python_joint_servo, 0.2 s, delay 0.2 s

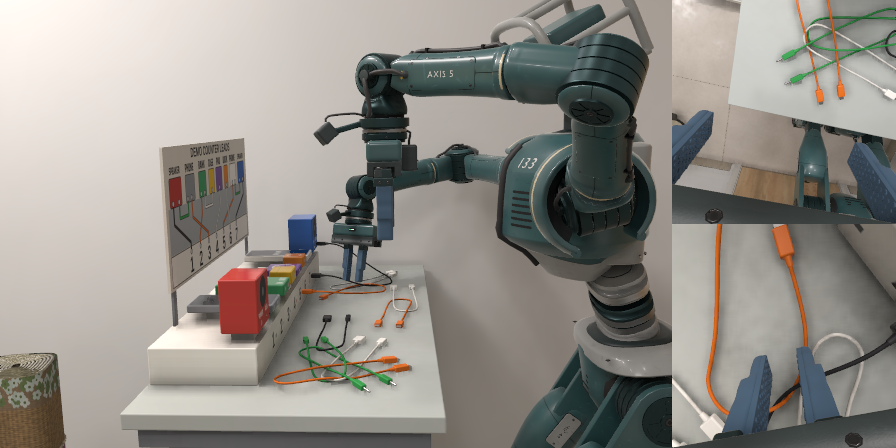R joints 97 67 -104 105 98 -69 -27, 459 -294 35, 11 23 -97, 89 -45 0, 22. L joints -15 123 35 112 125 -92 37, 362 319 244, 0 0 -100, 0 -100 0, 110. Torso joints 368. Base. Camera 334 1325 392, 10 -98 -14, -100 -9 -3
right.servo_j([1.694, 1.170, -1.808, 1.835, 1.703, -1.209, -0.477])
right.gripper.move(0.022)
left.servo_j([-0.263, 2.138, 0.605, 1.949, 2.183, -1.611, 0.640])
left.gripper.move(0.110)
torso.move(0.368)
base.move(0.000, 0.000, 0.000)

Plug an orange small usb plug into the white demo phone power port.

right.servo_j([1.811, 1.144, -1.824, 1.839, 1.759, -1.270, -0.397])
left.servo_j([-0.263, 2.141, 0.607, 1.942, 2.186, -1.615, 0.636])
torso.move(0.366)
